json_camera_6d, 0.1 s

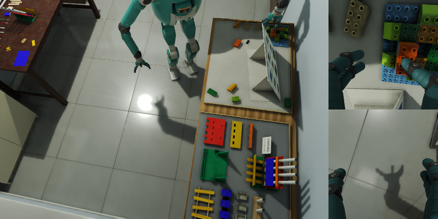R -212 -387 2355, 10 41 91, 95 -31 4, 126, tips 0 -75 146, 12 74 147, -12 74 147. L 754 -586 1771, 1 40 92, 98 19 -9, 62, tips 0 39 145, 12 -40 146, -12 -39 146. Base. Camera 2304, -10 -40 -91
{"right": {"position": [-0.212, -0.387, 2.355], "rotation": [-0.301, -0.859, 0.415, 0.949, -0.313, 0.040], "gripper": 0.126, "thumb": [0.000, -0.075, 0.146], "index": [0.012, 0.074, 0.147], "middle": [-0.012, 0.074, 0.147]}, "left": {"position": [0.754, -0.586, 1.771], "rotation": [0.205, -0.899, 0.387, 0.979, 0.185, -0.089], "gripper": 0.062, "thumb": [0.000, 0.039, 0.145], "index": [0.012, -0.040, 0.146], "middle": [-0.012, -0.039, 0.146]}, "base": [0.000, 0.000, 0.000]}

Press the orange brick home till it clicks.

{"right": {"position": [-0.212, -0.387, 2.356], "rotation": [-0.301, -0.859, 0.415, 0.949, -0.313, 0.040], "gripper": 0.126, "thumb": [0.000, -0.075, 0.146], "index": [0.012, 0.074, 0.147], "middle": [-0.012, 0.074, 0.147]}, "left": {"position": [0.757, -0.580, 1.785], "rotation": [0.205, -0.899, 0.386, 0.979, 0.185, -0.088], "gripper": 0.063, "thumb": [0.000, 0.041, 0.145], "index": [0.012, -0.040, 0.146], "middle": [-0.012, -0.039, 0.146]}, "base": [0.000, 0.000, 0.000]}
